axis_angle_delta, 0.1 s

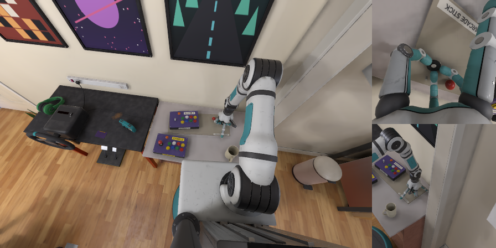R 563 -55 10, 0 0 -100, 42 91 0, 25, tips 0 -21 131, 110 -36 132, 12 17 132, -12 16 132, -109 -35 133. Camera 9 190 971, 48 3 -87, 6 -100 0

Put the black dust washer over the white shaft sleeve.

position: 0.0 0.0 0.0; gripper: 0.9; thumb: 0.0 0.4 -0.1; index: -0.4 0.1 0.3; middle: -0.2 -0.3 -0.1; ring: 0.2 -0.2 -0.1; little: 0.2 0.0 0.2
